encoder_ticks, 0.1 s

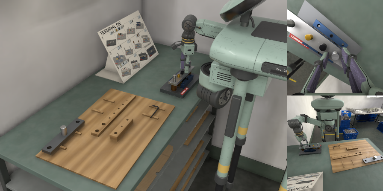R joints 112 103 -71 121 -69 99 -24, 478 -287 939, 0 0 -100, 60 -80 0, 35. Torso joints 605. Base. Camera -77 1091 1707, 43 -72 -54, -86 -51 1
3324,3223,1240,3430,1265,3171,1774,35,605,0,0,2048

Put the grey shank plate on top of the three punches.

3322,3235,1259,3419,1284,3184,1774,35,606,0,0,2048
